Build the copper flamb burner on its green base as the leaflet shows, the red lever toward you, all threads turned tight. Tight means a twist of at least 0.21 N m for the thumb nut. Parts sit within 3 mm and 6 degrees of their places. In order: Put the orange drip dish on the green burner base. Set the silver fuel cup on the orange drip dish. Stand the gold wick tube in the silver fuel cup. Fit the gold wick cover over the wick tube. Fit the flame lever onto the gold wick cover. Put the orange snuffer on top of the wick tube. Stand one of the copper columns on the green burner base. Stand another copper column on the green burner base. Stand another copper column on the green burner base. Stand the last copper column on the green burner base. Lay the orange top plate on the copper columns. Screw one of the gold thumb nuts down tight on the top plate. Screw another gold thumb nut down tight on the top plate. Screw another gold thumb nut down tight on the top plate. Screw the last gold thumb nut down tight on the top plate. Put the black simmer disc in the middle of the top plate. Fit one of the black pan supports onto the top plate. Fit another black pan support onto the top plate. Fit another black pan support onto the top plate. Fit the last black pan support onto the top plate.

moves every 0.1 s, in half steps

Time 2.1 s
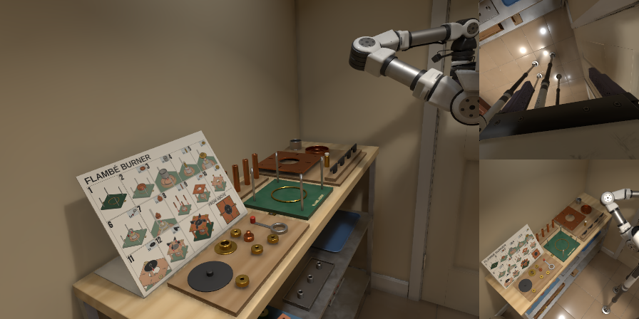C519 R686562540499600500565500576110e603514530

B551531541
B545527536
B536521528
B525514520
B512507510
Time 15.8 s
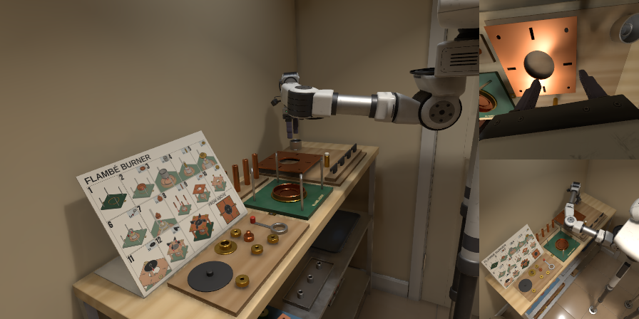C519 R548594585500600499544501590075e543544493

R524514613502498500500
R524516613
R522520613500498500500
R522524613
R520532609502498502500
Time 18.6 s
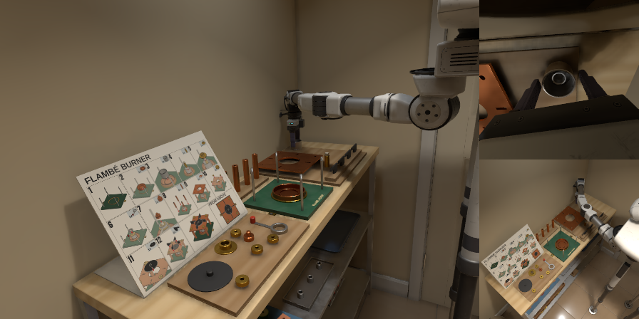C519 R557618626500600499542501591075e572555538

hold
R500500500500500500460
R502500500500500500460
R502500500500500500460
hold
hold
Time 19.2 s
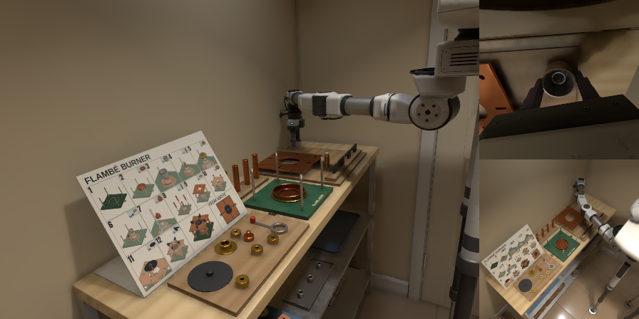C519 R557617626500600499542501591057e572555538

R498500500500500500460
R500500500500500500490
R500500500500500500490
R500500500500500500490
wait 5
R498478496
R497456488
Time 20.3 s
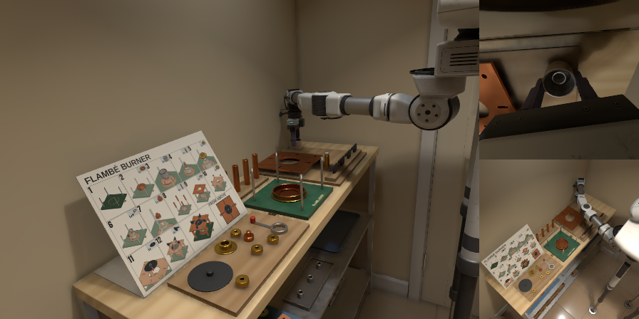C519 R557615626500600499542501591056e571555538

R492434463
R487428434
R479428413
R478438403
R479446397
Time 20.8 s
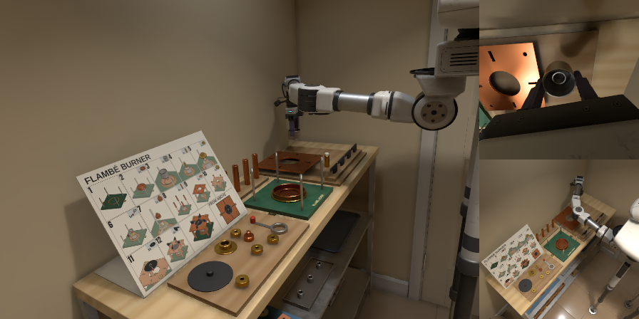C519 R553598607499600500542501591056e556546520

R477450395
R477454393
R477458393e458488401
R478464391
R476468389
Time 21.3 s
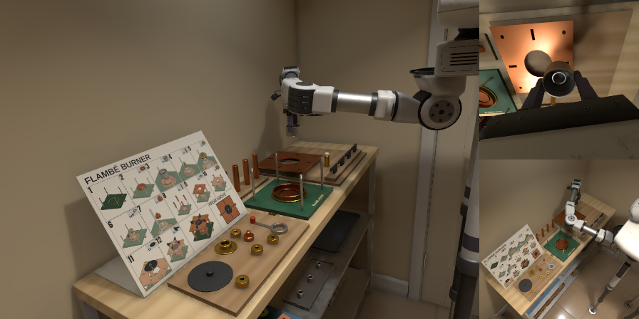C519 R547588580499600500542501591056e544541495

R476470389
R476472389
R476476387
R474478387e500478387
R474484387e510466386
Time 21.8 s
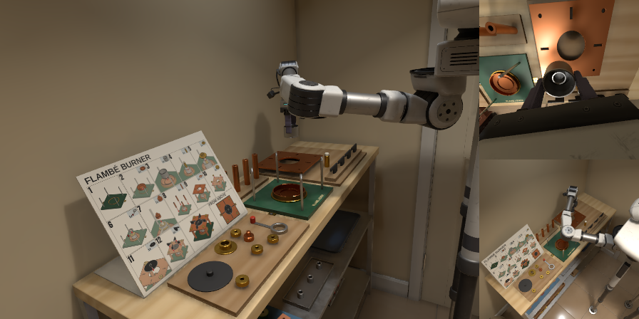C519 R541581552499600500542501591056e540538467

R474488387e516476385
R476494385
R476498385
R476506387
R476512389
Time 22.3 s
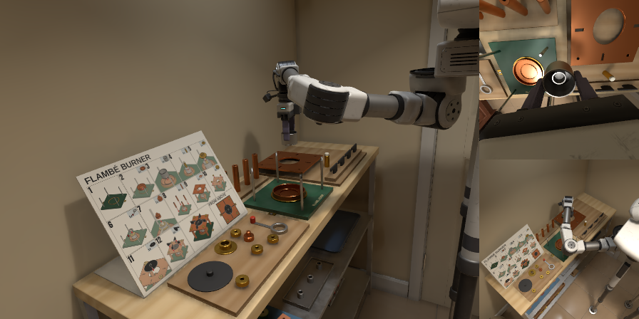C519 R535581523500600500542500591056e546537438

R476524391
R475536395
R478554403
R481568413
R485584434
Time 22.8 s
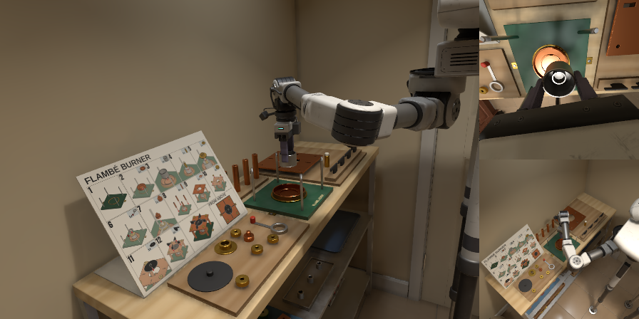C519 R530594498500600500542500591056e556546416

R489590453
R493578475
R497556488
R500530498
hold
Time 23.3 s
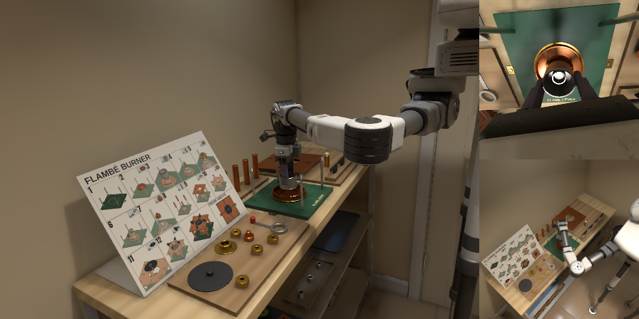C519 R529609494500600499542501591056e560554410

hold
hold
hold
R500504500
R498508500
R498518500
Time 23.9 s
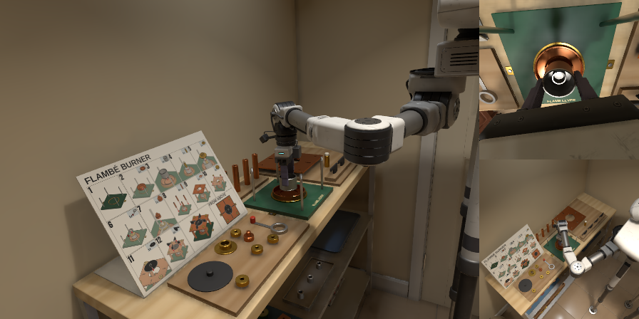C519 R529610494500600499542501591056e560555410

R500524500
R502526500
R502520500
R500514500
R498508500
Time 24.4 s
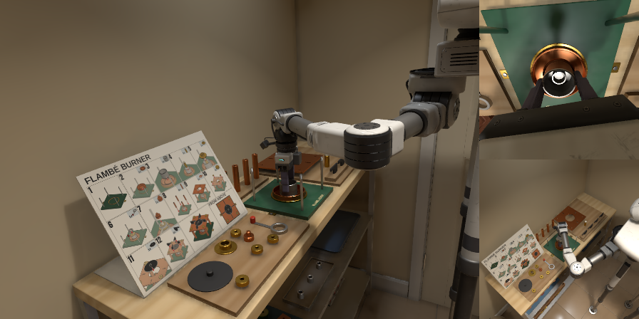C519 R529616494500600499542501591056e560557410

hold
hold
hold
R500502500500500500512
hold
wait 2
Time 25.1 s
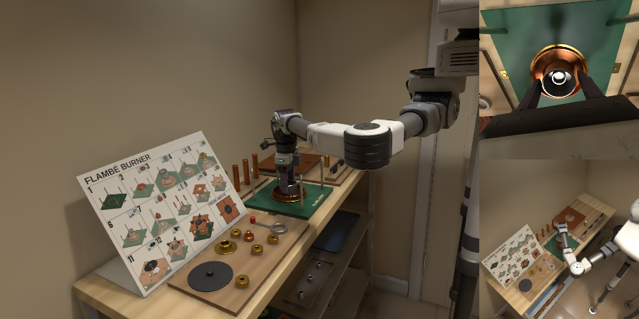C519 R529616494500600499542501591068e560558410

hold
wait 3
R500478500
R504454502500500500472
R513436513
R525434531500498500500
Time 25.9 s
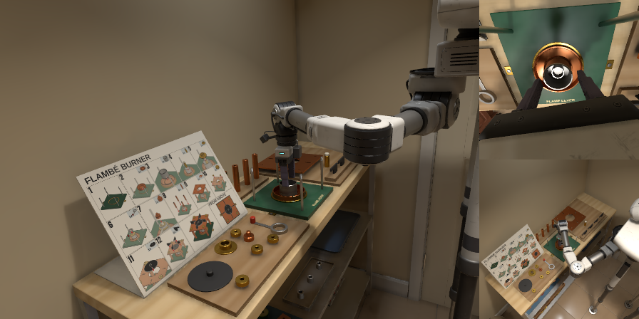C519 R530608494500600499542501591068e560554410

R542440555
R558452575500496498500
R569466586
R571476590500496500500e454488573
R573484590500496500500e455490582
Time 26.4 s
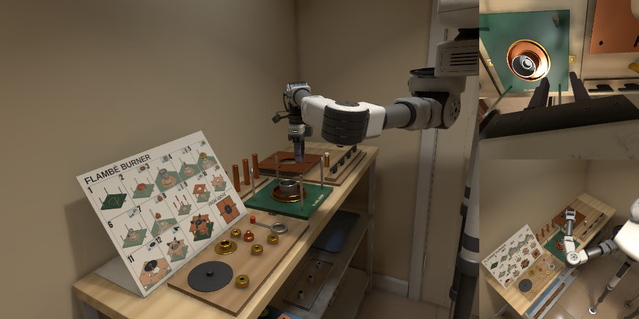C519 R544597513500600499539501592040e551547424

R573488590
R573494590500496498500
R573496592
R573502590502496500500
R573508590502496500500
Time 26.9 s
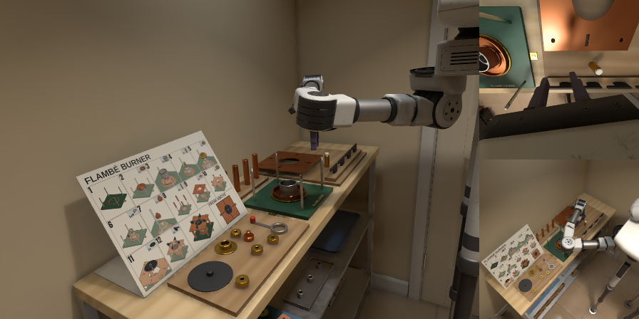C519 R562595536500600499536501593040e542543449

R569516588500496500500
R564522581
R548528559500498500500
R528530535
R510522515
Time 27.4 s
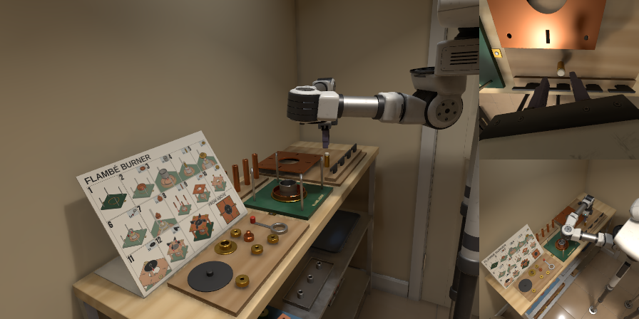C519 R576600553500600499533501594040e540543472

hold
R500500500
hold
hold
hold
R502510498
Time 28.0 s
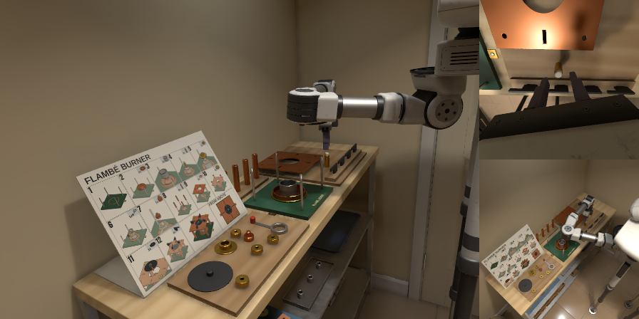C519 R576602554500600499534501594040e540544473

R502522496
R502534496
R500538500
R500536500
R500528500
